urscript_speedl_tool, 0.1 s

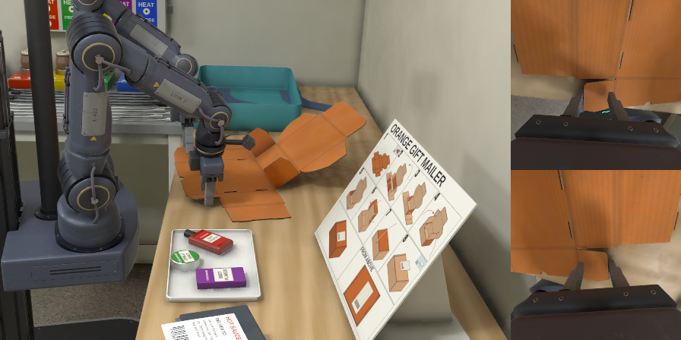R -91 651 1484, -6 97 25, 22 25 -94, 45. L -163 651 1786, 6 97 -25, 23 -25 -94, 45. Base. Camera 677, 1 37 93, 100 -3 0

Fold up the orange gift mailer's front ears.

speedl(in_tool([0.006, -0.063, -0.070, 0.00, 0.00, 0.00]), a=5) # right
rq_move(153) # right
speedl(in_tool([-0.009, 0.071, -0.066, 0.00, 0.00, 0.00]), a=5) # left
rq_move(153) # left
set_base([0.000, 0.000, 0.00])
